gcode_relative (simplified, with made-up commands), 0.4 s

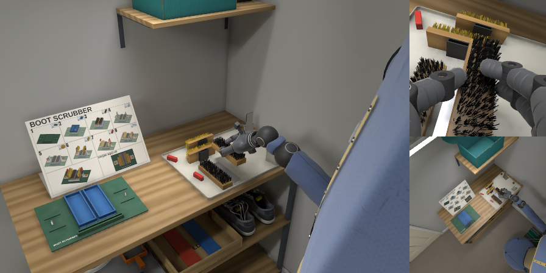R 684 -535 119, 75 -31 -58, -24 -95 19, 25, tips 0 -25 175, 15 12 173, -15 33 179. Base. Camera 83 538 901, 48 -71 -52, -83 -56 1

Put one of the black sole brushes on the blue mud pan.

G91 G1 X45.3 Y79.2 Z4.3 A0.0 B0.0 C0.0 S10.3
